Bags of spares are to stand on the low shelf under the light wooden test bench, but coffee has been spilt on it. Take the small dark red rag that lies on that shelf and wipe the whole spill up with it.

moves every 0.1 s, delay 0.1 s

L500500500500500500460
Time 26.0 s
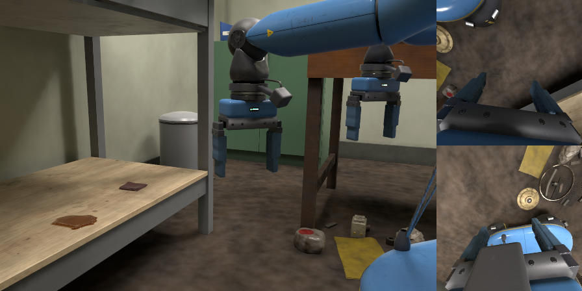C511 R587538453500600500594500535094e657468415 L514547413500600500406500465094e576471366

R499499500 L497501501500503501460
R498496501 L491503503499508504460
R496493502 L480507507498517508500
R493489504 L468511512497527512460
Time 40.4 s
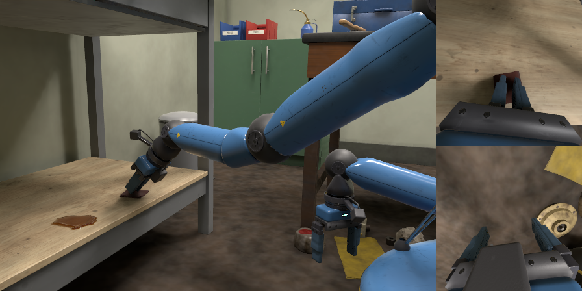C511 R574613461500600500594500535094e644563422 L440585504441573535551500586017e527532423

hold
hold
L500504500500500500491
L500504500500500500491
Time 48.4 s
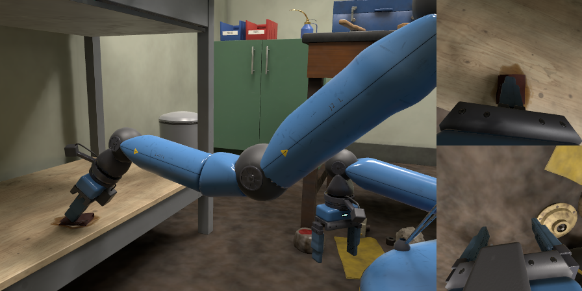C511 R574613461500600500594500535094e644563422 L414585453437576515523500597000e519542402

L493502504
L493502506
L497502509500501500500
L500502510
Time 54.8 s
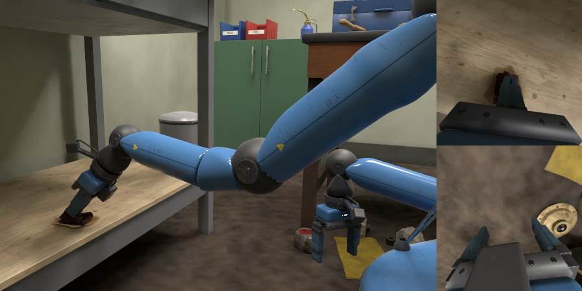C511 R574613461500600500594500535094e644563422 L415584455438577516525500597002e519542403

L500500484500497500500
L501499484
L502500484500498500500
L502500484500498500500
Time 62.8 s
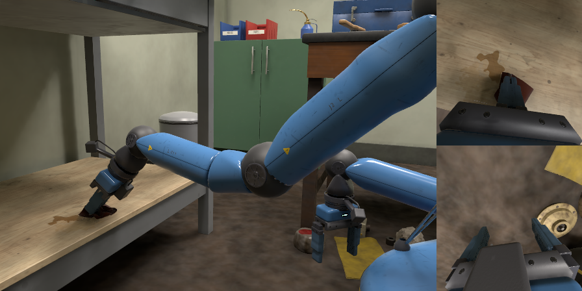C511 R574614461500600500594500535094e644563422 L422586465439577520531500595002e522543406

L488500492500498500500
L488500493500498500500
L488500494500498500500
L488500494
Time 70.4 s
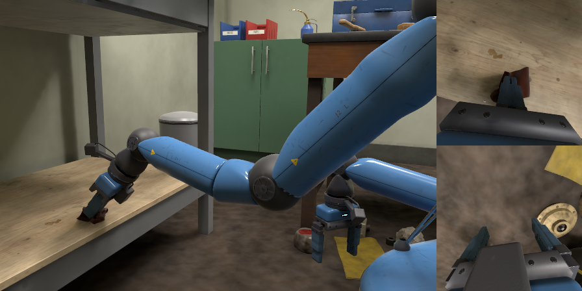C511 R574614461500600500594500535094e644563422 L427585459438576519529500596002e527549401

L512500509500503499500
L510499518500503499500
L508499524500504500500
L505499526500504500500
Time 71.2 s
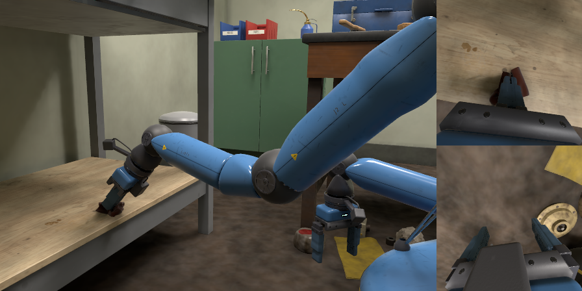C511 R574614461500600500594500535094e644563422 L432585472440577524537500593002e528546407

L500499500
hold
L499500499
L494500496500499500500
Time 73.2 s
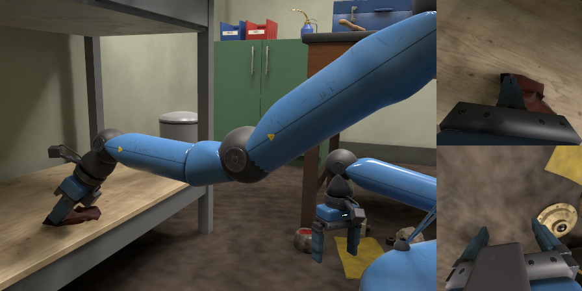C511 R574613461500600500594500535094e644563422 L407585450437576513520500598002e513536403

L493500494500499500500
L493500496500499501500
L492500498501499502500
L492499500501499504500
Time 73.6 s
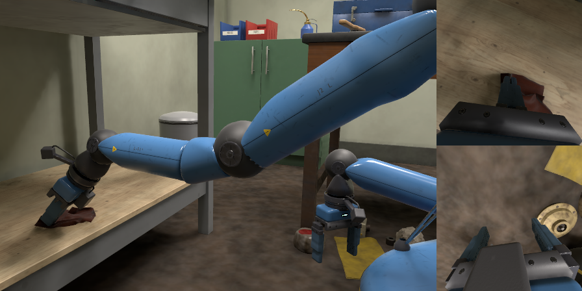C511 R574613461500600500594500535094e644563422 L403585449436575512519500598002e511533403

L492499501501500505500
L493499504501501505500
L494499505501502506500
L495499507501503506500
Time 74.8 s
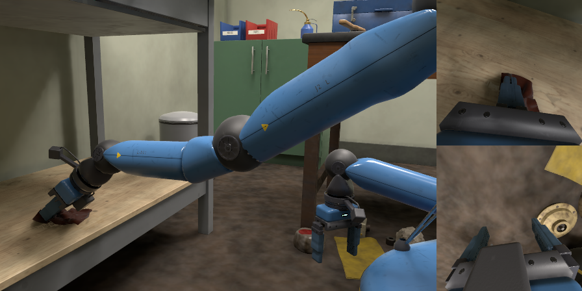C511 R574614461500600500594500535094e644563422 L401585457427565519525500597002e511532405

L507500504500500497500
L508500502499499495500
L509500500499498495500
L509500499499498494500
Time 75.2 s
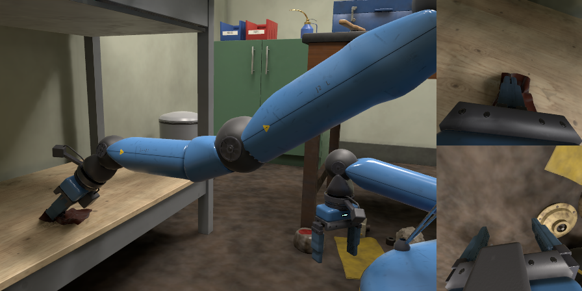C511 R574614461500600500594500535094e644563422 L405585458431571517524500597002e512533406

L508501498499499494500
L508500497498500494500
L509500497499500495500
L511500499499501497500
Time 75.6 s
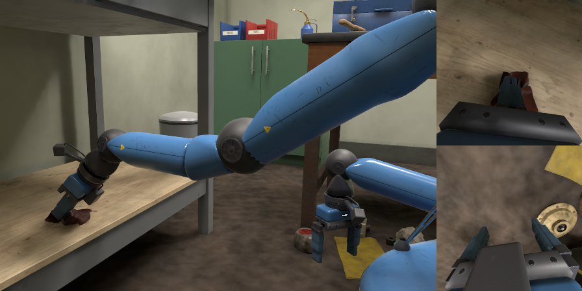C511 R574613461500600500594500535094e644563422 L408585457437576515523500597002e513534406

L513500502
L515500509500502500500
L515499515500503500500
L515499521500504500500
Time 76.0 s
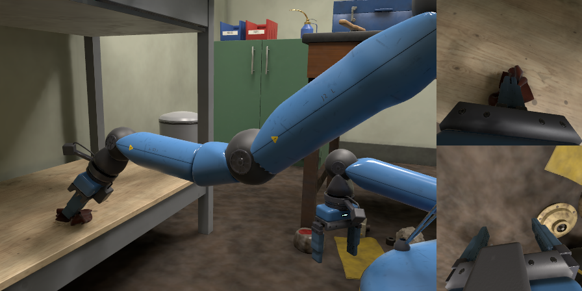C511 R574613461500600500594500535094e644563422 L414585460438576517526500597002e517538406

L514499525500505500500
L511499521500504500500
L508499515501503500500
L504499508
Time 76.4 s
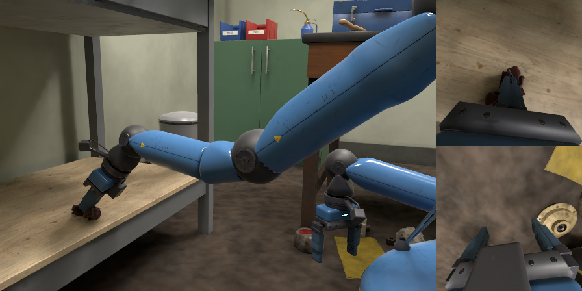C511 R574614461500600500594500535094e644563422 L419585469439576520532500595002e519538409

hold
hold
L500500500
L499500499
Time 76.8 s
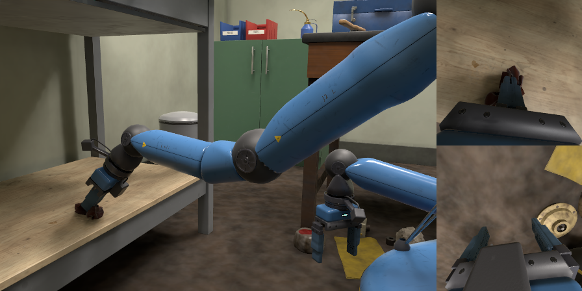C511 R574613461500600500594500535094e644563422 L420585470439576521532500595002e519538409

L496500496500499500500
L491500491500498500500
L483500483500496500500
L477500476500495500500
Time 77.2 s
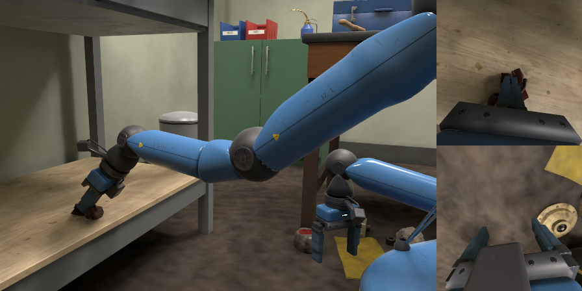C511 R574614461500600500594500535094e644563422 L414585464438576518528500596002e517536408

L478500475500495500500
L482500478500496501500
L487500484500497501500
L492500488500498501500
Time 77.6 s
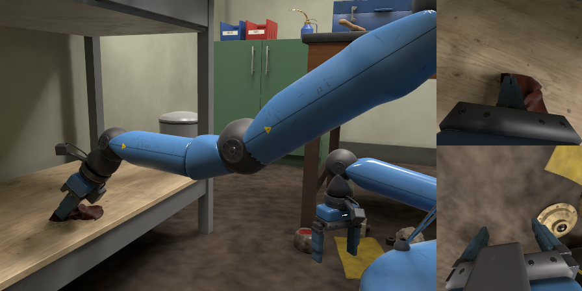C511 R574613461500600500594500535094e644563422 L407585456436576515522500597002e512533406

L496500491500499501500
L496500492500499501500
L495500494
L495500495500498501500
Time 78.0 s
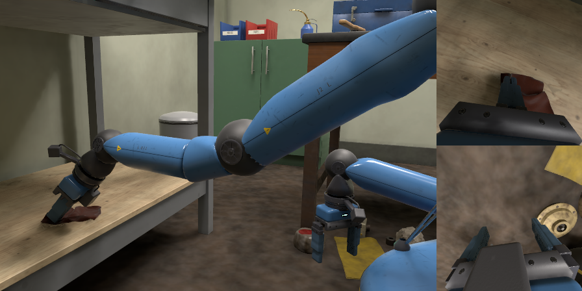C511 R574613461500600500594500535094e644563422 L405585453435575514521500598002e512533404

L495500496500498502500
L495500498501499503500
L495499501501500503500
L496500503501501503500
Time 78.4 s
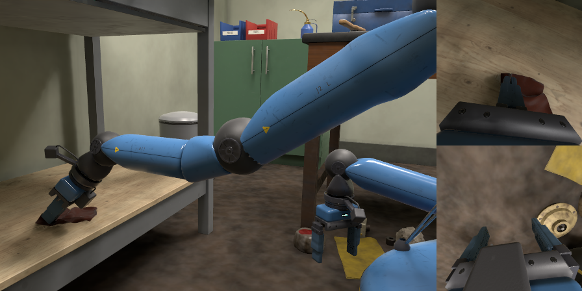C511 R574613461500600500594500535094e644563422 L402585452432572514520500598002e511532404

L498500505
L500500506500501502500
L502500505500501501500
L505500503500501499500
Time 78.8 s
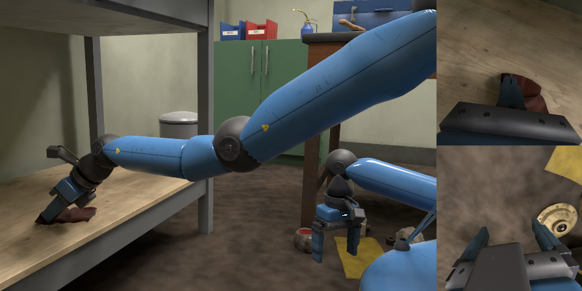C511 R574614461500600500594500535094e644563422 L403585454431571515521500598002e511532405

L505500501500500497500
L505500499499500496500
L503500496499499497500
L500500494
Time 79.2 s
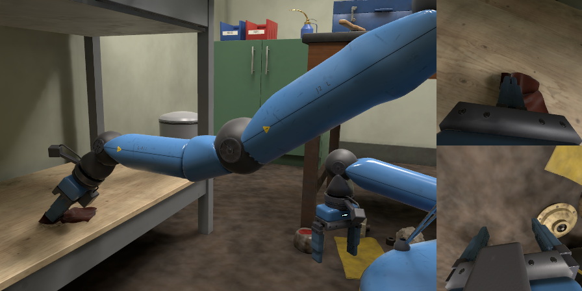C511 R574614461500600500594500535094e644563422 L405585454434574514521500598002e512533405

L497500493
L496500494500499500500
L495500495500499502500
L493499496501499503500
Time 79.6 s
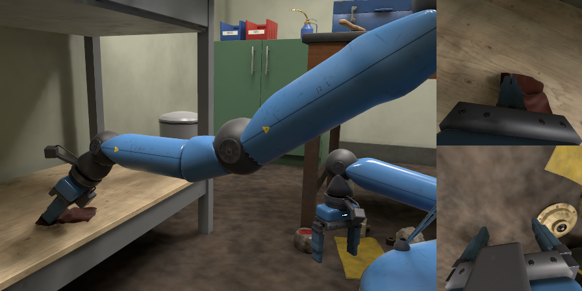C511 R574614461500600500594500535094e644563422 L403585451433573514520500598002e511533404

L492499498501500504500
L491499500501501506500
L492499504501503507500
L493500507501504506500
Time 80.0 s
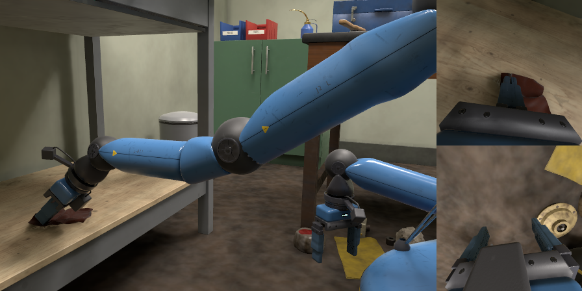C511 R574613461500600500594500535094e644563422 L399585451428567516522500598002e510532403

L494499509502504506500
L497499511502504506500
L500499512501504504500
L503500513501503503500
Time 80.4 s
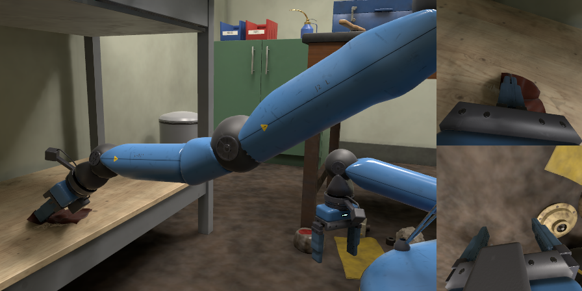C511 R574613461500600500594500535094e644563422 L398585457424561522528500596002e510531404

L504500513501503502500
L505500512
L506500511500502500500
L508500511500502499500
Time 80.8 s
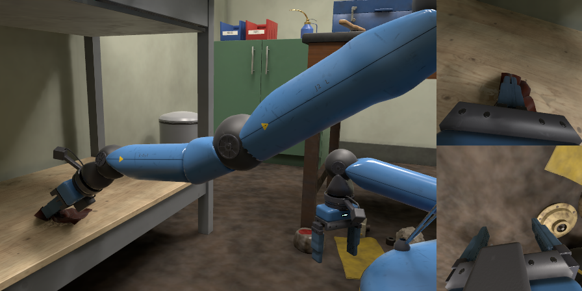C511 R574613461500600500594500535094e644563422 L400585462424560525531500595002e511532406

L510500512499501497500
L513500513498500495500
L517500513498500494500
L520500514498500493500
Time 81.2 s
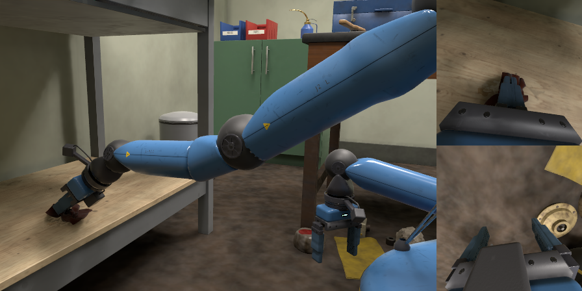C511 R574614461500600500594500535094e644563422 L406585467428565524531500595002e514532409

L523500516498500492500
L524500516498501491500
L521501513498501493500
L515500509498502495500
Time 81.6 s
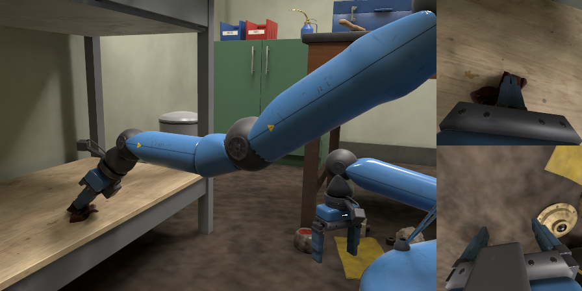C511 R574613461500600500594500535094e644563422 L416585473436573522532500595002e517533412

L507500505
hold
L500499500
hold
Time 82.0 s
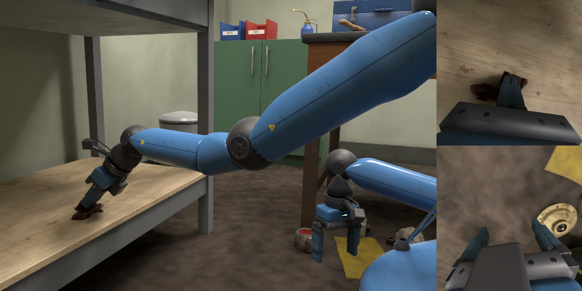C511 R574613461500600500594500535094e644563422 L418585474438575522533500594002e517533412

L500500500
L500500500500500500514
hold
hold
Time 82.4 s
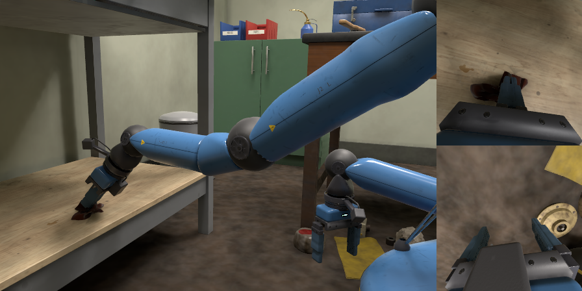C511 R574613461500600500594500535094e644563422 L418585474438575522533500594002e517533412

hold
hold
hold
L500498500
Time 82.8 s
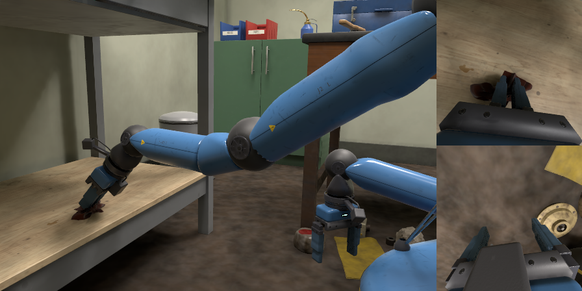C511 R574613461500600500594500535094e644563422 L418585474438575522533500594016e517533412

L498492500
L496486501501500502500
L494485502502500504500
L493489502501500504500
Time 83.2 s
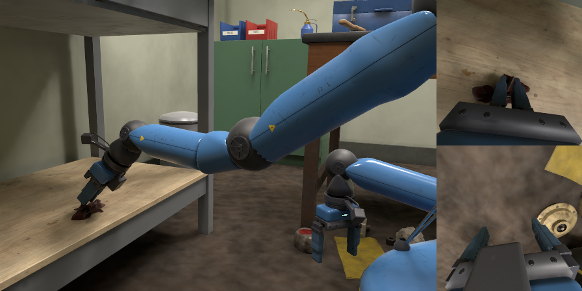C511 R574613461500600500594500535094e644563422 L416581475436573523534500594016e517533412

L495493501501500503500
hold
L500500500
hold
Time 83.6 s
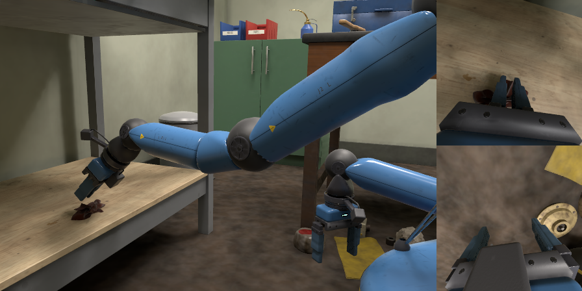C511 R574614461500600500594500535094e644563422 L415579475434571524534500594016e517533412

L500500500500500500484
L497504502501501503500
L494507503502502505500
L495510503501502504500
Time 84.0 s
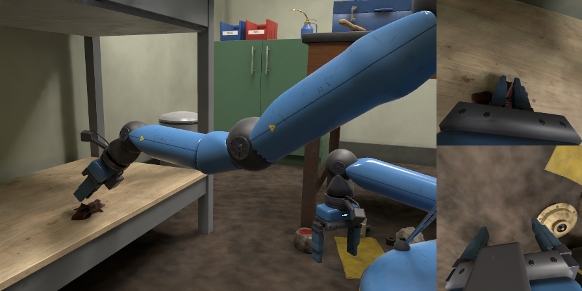C511 R574614461500600500594500535094e644563422 L414581476432568526535500594010e517533412

L498511502
L500510501
L500509499
L498505495
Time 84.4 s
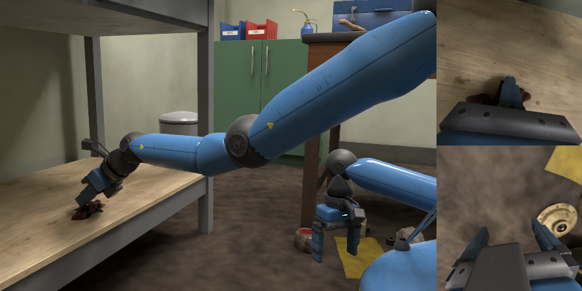C511 R574613461500600500594500535094e644563422 L413585476431567527536500593000e516532413

L496502490500498499500
L494502483499496498500
L492502477499495497500
L490503474499495496500
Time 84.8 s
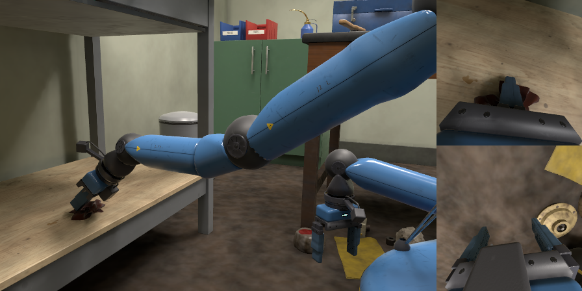C511 R574613461500600500594500535094e644563422 L410585470431569523531500595000e515533410

L490503473499494496500
L492502477499495498500
L493502481499497499500
L495502486499498499500
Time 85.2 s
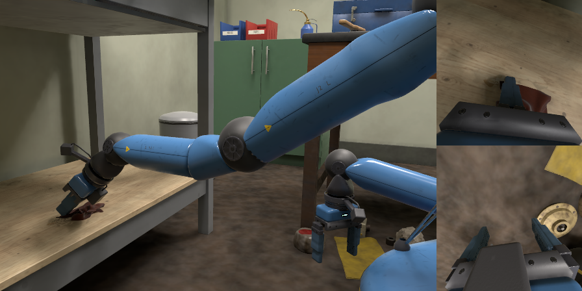C511 R574613461500600500594500535094e644563422 L406585460432571518525499597000e513533407

L496502489499498499500
L496502490499498499500
L496502491500498499500
L497502492
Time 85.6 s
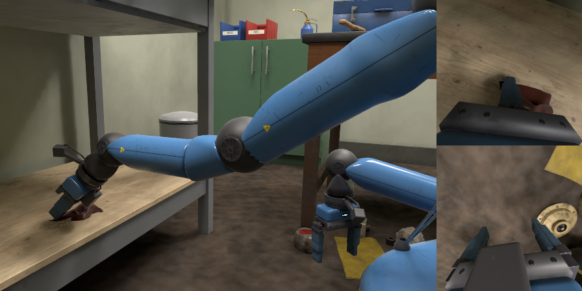C511 R574613461500600500594500535094e644563422 L404585456432572516522499597000e512532406

L497502492499499500500
L496502492499498500500
L496502492
L497502492500499500500
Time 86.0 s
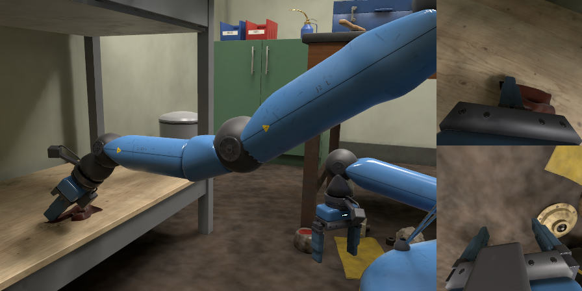C511 R574613461500600500594500535094e644563422 L402585453432571515521500598000e511532405

L498502492500499499500
L499502492499499498500
L501502493499499498500
L503502496499499497500
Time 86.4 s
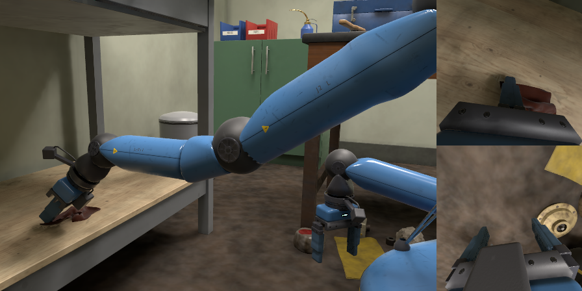C511 R574613461500600500594500535094e644563422 L402585450432572514519500598000e511533404

L504502499499500497500
L505502502
L505502505500501498500
L505502507500501499500
